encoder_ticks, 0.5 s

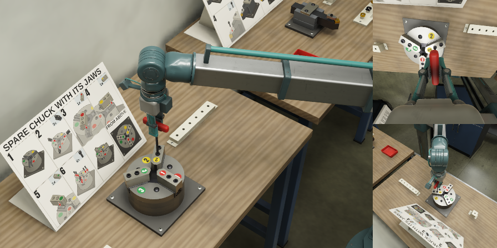R joints 54 97 201 201 0 -97 -151, 557 -689 235, 0 0 -100, -99 -13 0, 14. Torso joints 687. Base. Camera 1376 56 1390, -55 -43 -72, -61 79 -1
2658,3152,201,201,2047,943,326,14,687,0,0,2048

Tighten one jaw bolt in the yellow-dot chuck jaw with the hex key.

2659,3151,201,201,2049,940,909,0,687,0,0,2048
